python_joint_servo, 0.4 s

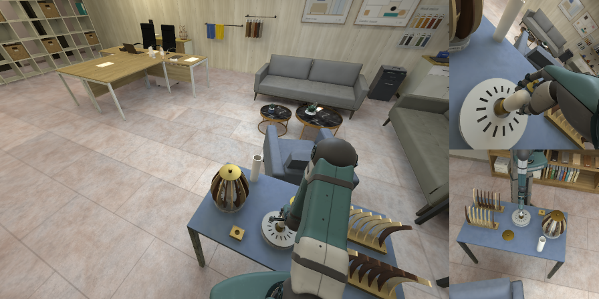R joints 26 55 131 -43 0, 439 -166 946, 0 0 -100, 90 -44 0, 9, tips -1 30 124, 31 63 126, 6 44 69. Torso joints 861. Base. Camera 24 167 1820, 75 -4 -66, -6 -100 0
arm.servo_j([0.449, 0.953, 2.288, -0.746, 0.004])
arm.gripper.move(0.009)
arm.move_thumb(-0.001, 0.030, 0.124)
arm.move_index(0.031, 0.063, 0.126)
arm.move_middle(0.006, 0.044, 0.069)
torso.move(0.861)
base.move(0.000, 0.000, 0.000)

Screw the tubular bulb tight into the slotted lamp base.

arm.servo_j([0.450, 0.953, 2.289, -0.746, 0.002])
arm.gripper.move(0.001)
arm.move_thumb(0.015, 0.037, 0.121)
arm.move_index(0.019, 0.056, 0.122)
